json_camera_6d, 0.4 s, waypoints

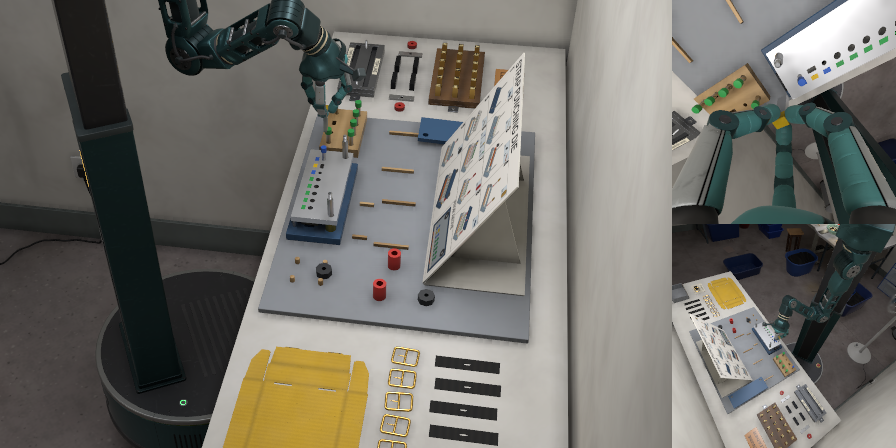R -23 -237 2000, 2 73 68, -93 26 -25, 8, tips 0 -14 152, 9 5 151, -12 7 152. Base. Camera 1358, -2 -73 -68
{"arm": {"position": [-0.023, -0.237, 2.000], "rotation": [0.354, 0.630, -0.691, -0.935, 0.257, -0.245], "gripper": 0.008, "thumb": [0.000, -0.014, 0.152], "index": [0.009, 0.005, 0.151], "middle": [-0.012, 0.007, 0.152]}, "base": [0.000, 0.000, 0.000]}

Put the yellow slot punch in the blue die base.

{"arm": {"position": [-0.027, -0.185, 1.974], "rotation": [0.362, 0.625, -0.692, -0.932, 0.257, -0.256], "gripper": 0.000, "thumb": [0.000, -0.005, 0.147], "index": [0.003, 0.001, 0.147], "middle": [-0.001, -0.002, 0.145]}, "base": [0.000, 0.000, 0.000]}
